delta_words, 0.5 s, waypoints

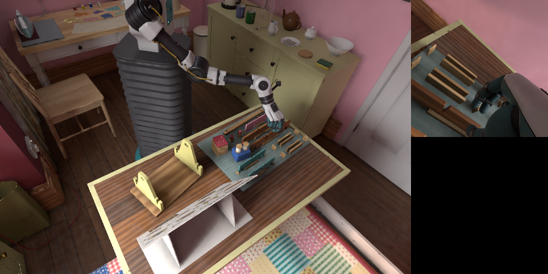R 352 862 859, -1 100 0, 63 0 -78, 25, tips 15 27 124, 24 67 126, 6 67 126, -10 40 66, -22 39 59. Base. Camera 966, 2 74 67, 100 -3 0

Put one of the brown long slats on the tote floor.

R right 6 down 46 cw 1 open 1t500500500i499500500l500500500 B500500500
